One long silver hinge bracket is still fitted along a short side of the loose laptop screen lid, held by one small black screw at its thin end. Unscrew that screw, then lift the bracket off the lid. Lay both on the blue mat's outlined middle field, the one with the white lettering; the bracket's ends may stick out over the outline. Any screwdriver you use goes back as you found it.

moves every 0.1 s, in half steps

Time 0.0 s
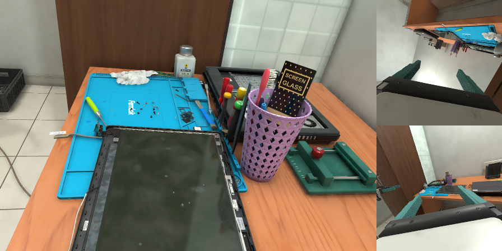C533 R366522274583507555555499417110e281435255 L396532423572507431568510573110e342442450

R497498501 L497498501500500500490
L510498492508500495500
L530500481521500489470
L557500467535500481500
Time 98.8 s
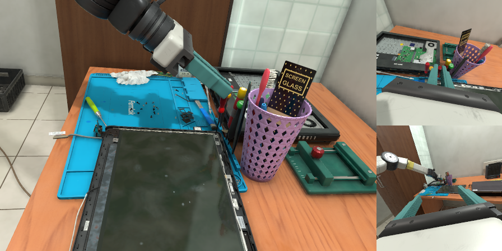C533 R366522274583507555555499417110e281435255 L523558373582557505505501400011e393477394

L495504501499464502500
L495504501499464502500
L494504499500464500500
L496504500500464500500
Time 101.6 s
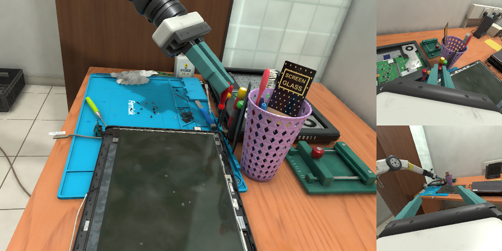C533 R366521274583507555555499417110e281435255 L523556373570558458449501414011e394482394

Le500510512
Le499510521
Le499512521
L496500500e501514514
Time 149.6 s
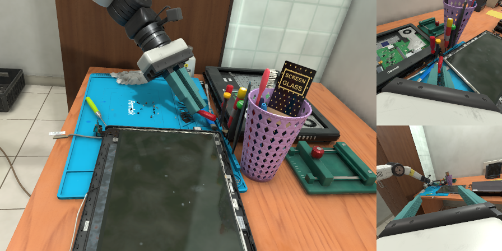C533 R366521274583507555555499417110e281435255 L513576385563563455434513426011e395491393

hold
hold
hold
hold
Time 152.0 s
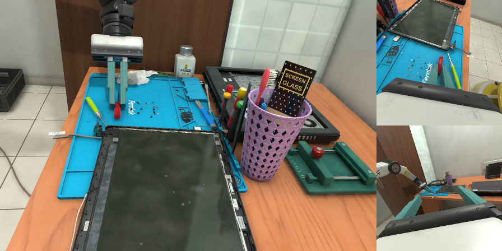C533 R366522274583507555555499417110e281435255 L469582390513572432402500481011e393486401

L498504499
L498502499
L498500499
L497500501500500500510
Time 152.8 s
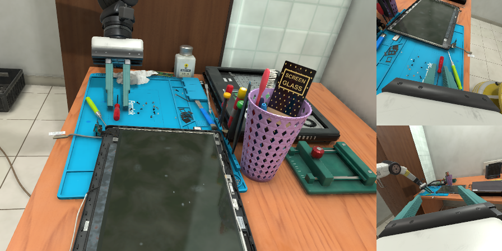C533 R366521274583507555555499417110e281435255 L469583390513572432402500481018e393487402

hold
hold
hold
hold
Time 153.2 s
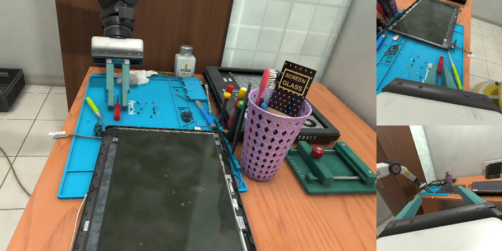C533 R366521274583507555555499417110e281435255 L469583390513572432402500481018e393487402

hold
L498498499
hold
hold
hold
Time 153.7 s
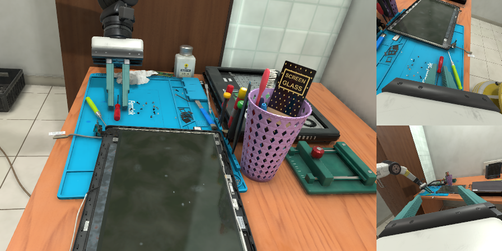C533 R366521274583507555555499417110e281435255 L469583390513572432402500481018e393487402

L498498499504500500500
L498498496511500502500
L499496495517500503500
L497496493521500504500
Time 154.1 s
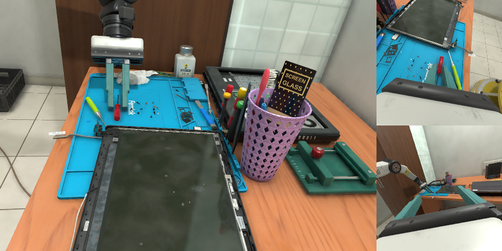C533 R366522274583507555555499417110e281435255 L469583389512577437402500481018e393484398

L498498492527502505500
L497500493534502506500
L498498492536500506500
L498500492536500506500
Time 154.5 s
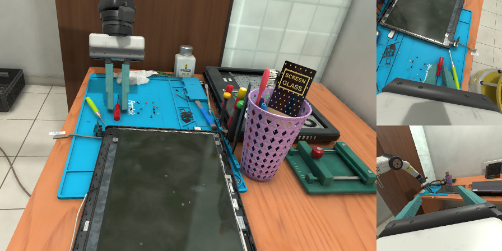C533 R366522274583507555555499417110e281435255 L469583388508590457402500481018e393478385

L498502492536502506500e497502423
L499502495535502507500
L498502492535500507500
L500500493536500506500
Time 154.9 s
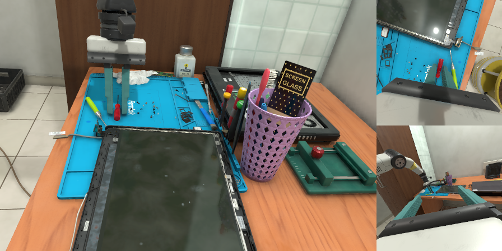C533 R366522274583507555555499417110e281435255 L469584386503598482402500482018e393479370

L499500490536500506500
L498500492536500506500
L498498492536500506500
L500494493534500506500
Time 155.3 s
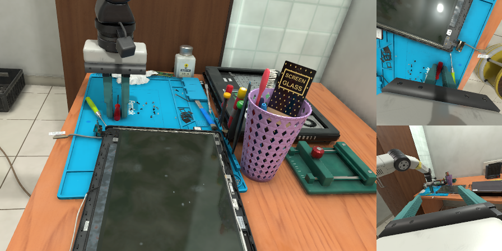C533 R365522274583507555555499417110e281435255 L469584384499600509402500482018e391484357

L500496493532500505500
L499498495530500504500
L499498495526500504500
L498498499519500504500
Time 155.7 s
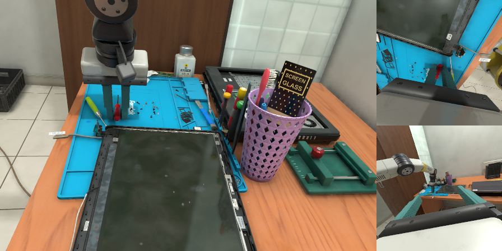C533 R365522274583507555555499417110e281435255 L470583383495595531402501482018e390492350

L496498500512500503500
L496498500509500501500
hold
hold
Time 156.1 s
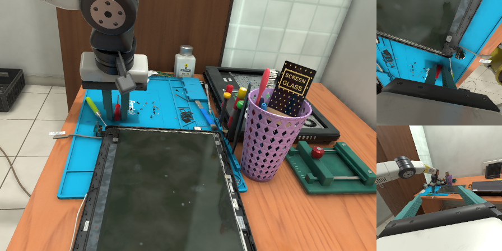C533 R365521274583507555555499417110e280435255 L470583383494593537402501482018e390495349

hold
hold
L497500501
L497502501499500502482
hold
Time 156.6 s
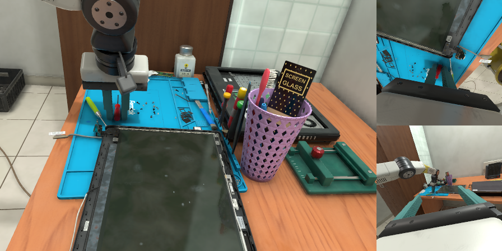C533 R365521274583507555555499417110e281435255 L470584383493593537402500482018e390496350

hold
hold
hold
hold
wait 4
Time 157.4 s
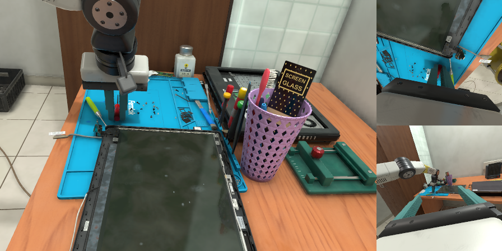C533 R365521274583507555555499417110e281435255 L470584383493593537402500482011e390496350

L497494501
L497486501
L499476502497498498500
L499468502493494496500
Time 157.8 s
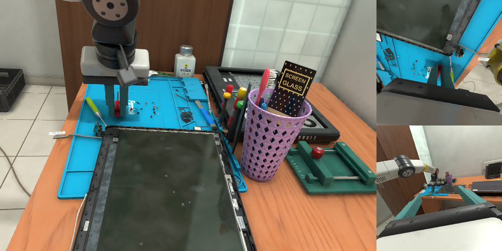C533 R365522274583507555555499417110e281435255 L470580383493593535402500481011e390494350

L504464500485486493500
L509462501473476491500
L511462505465470488500e509464543
L514462504464468485500
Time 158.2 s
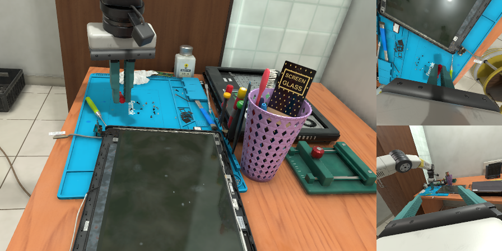C533 R365521274583507555555499417110e281435255 L473573383496599514407502463011e391485356

L518464501465470484500
L520466503464470483500
L523468505466468479500
L526472504467468478500
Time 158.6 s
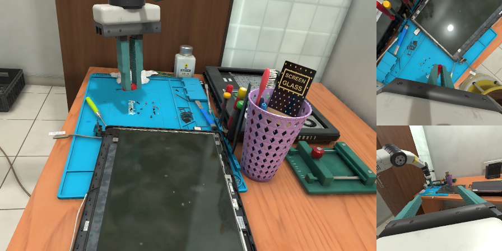C533 R365521274583507555555499417110e281435255 L478566383510599489419502441011e391475364

L530474504470468477500
L533476504472468473500
L536478503473468472500
L537478504474468470500e491470515
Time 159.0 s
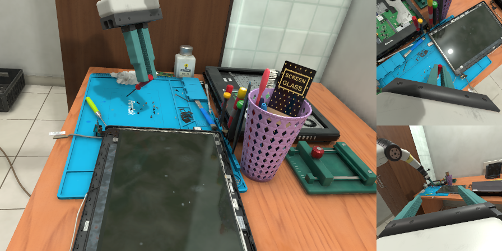C533 R365521274583507555555499417110e281435255 L486561384534590474436501423011e389465369

L541480506478470468500
L544482505480470467500
L544484505480468467500
L545486506482470468500
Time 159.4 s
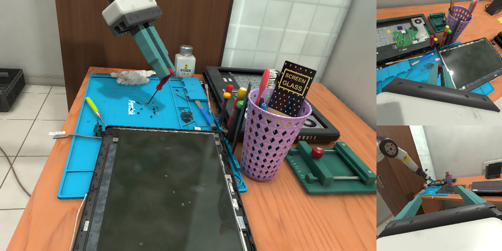C533 R365521274583507555555499417110e281435255 L496558385561574472457501410011e387460374

L549486508484470469500e504506509
L550488507484470469500e508520498
L552492506485470470500
L556492508487470471500
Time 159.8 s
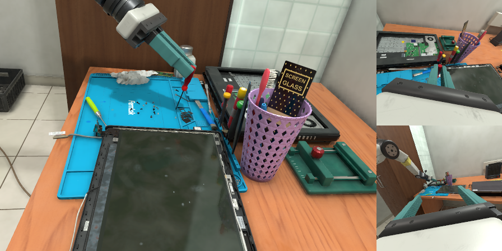C533 R365522274583507555555499417110e281435255 L508556387581556481478497402011e388462375

L557494506489472472500
L557494506489476475500
L547496503493484481500
L538498502497492489500
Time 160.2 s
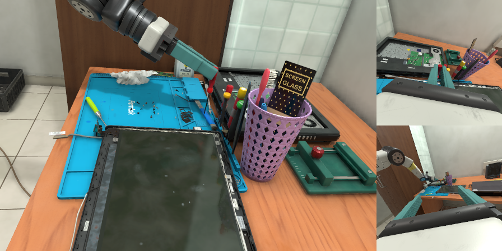C533 R366522274583507555555499417110e281435255 L519556389590542490493492401011e391473370

L533500499
L528502500
L517504499
L506504501
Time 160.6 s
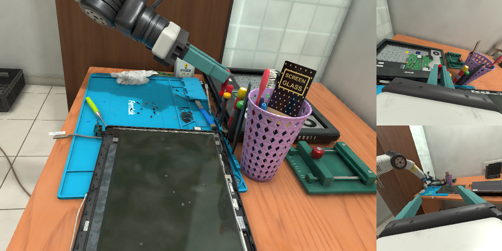C533 R365521274583507555555499417110e280435255 L525557389591541491493493400011e393480372

L500504500
L498502499
hold
hold
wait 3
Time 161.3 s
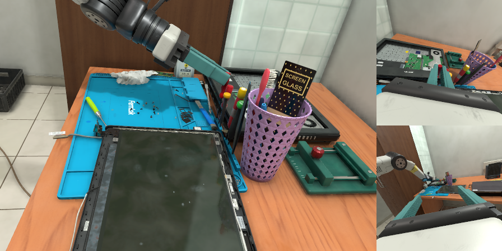C533 R366521274583507555555499417110e281435255 L525558389591541491493493400011e393481372

L498498499
hold
hold
L497498501
L497500501
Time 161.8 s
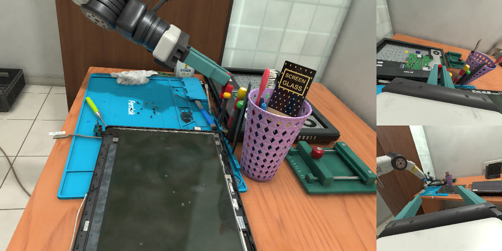C533 R366522274583507555555499417110e281435255 L525559389591541491493493400011e393481372

L498502499
L498502499
hold
hold
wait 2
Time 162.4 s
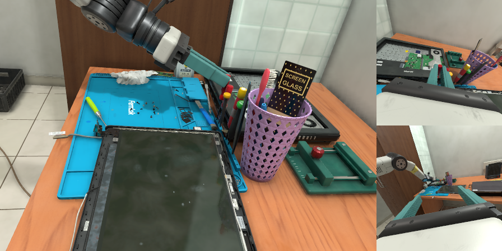C533 R366521274583507555555499417110e281435255 L525559389591541491493493400011e394482372

L497502501
L497506498
L498506499
L498504499
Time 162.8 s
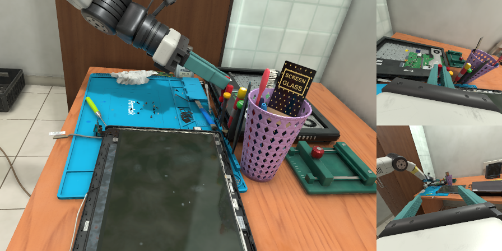C533 R365521274583507555555499417110e281435255 L525561389591542491493493400011e394483372

hold
hold
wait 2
L497500501498500499510
L497498501498500499506
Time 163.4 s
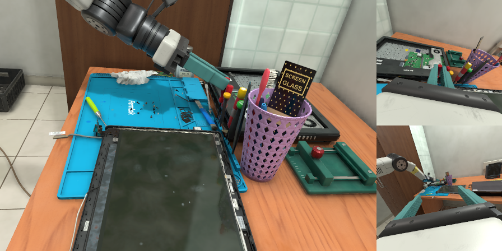C533 R365521274583507555555499417110e281435255 L525561389591541491493493400011e394483372

hold
hold
L498498499501500503500
L498498499501500505500
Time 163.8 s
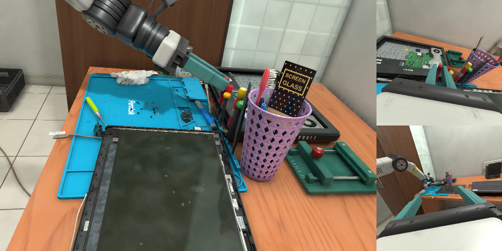C533 R366522274583507555555499417110e281435255 L525561389590542491493493401017e394483373

L498498499501498510500
L500498500501498517500
L500498500500500519500
L500496500502500515500
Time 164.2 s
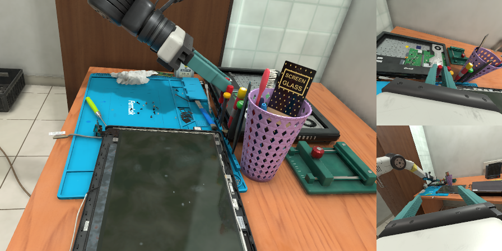C533 R365521274583507555555499417110e281435255 L526562389585552492495493400017e394481378

L498498499502500513500
L501494498502500513500
L502496501501500514500
L498498499501498514500
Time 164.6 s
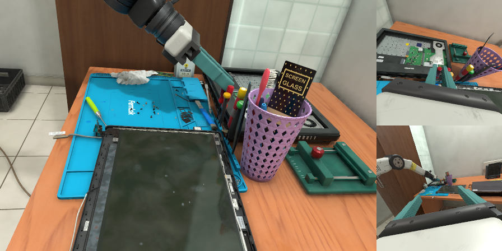C533 R366521274583507555555499417110e281435255 L527561389580560493496493400017e394482381

L497500498502498513500
L497500498501500510500
L496500500500500507500
hold
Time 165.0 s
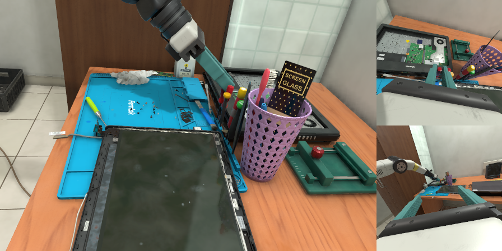C533 R366522274583507555555499417110e281435255 L527562389574567494497494400017e395486377

hold
hold
L496498500498500499483
L494498499
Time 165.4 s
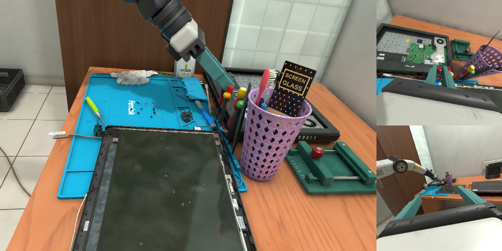C533 R365521274583507555555499417110e281435255 L527562389574567494497494400017e395486377

hold
hold
hold
hold
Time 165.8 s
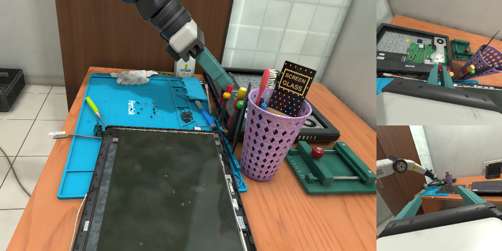C533 R366521274583507555555499417110e281435255 L527562389574567494497494400011e395486377

hold
hold
L497494501
L497492501
L497488501
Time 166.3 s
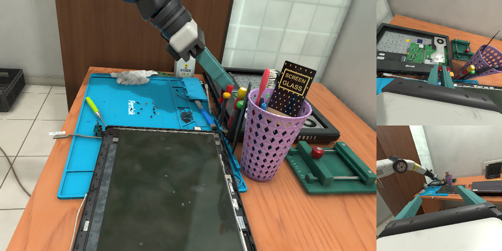C533 R366522274583507555555499417110e281435255 L527562389574567494497494400011e395486377

L497484501
L497480501
L497480501
L499482502
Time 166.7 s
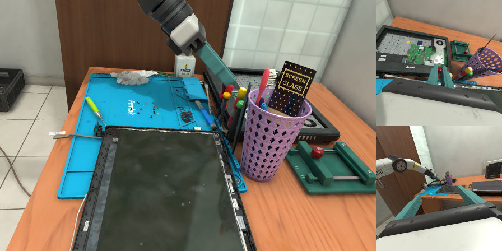C533 R366521274583507555555499417110e281435255 L527559389574567494497494400011e394484377

L498484503
L496484502
L497484501
L496488500
